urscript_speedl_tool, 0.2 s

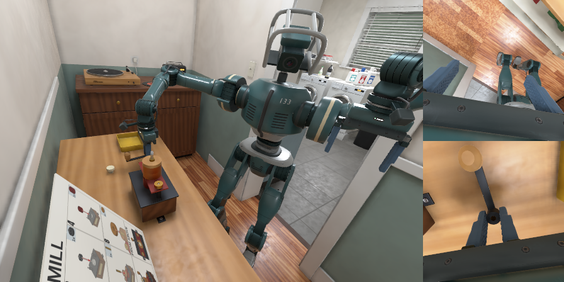R -219 475 706, 0 100 1, -52 -1 86, 21. L 391 213 405, 0 100 0, -82 0 57, 110. Base. Camera 529, 6 47 88, 99 -13 0

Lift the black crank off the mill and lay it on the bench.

speedl(in_tool([-0.007, 0.026, 0.140, 0.00, 0.00, 0.00]), a=5) # right
rq_move(255) # right
speedl(in_tool([0.000, 0.000, 0.000, 0.00, 0.00, 0.00]), a=5) # left
rq_move(0) # left
set_base([0.000, 0.000, 0.00])
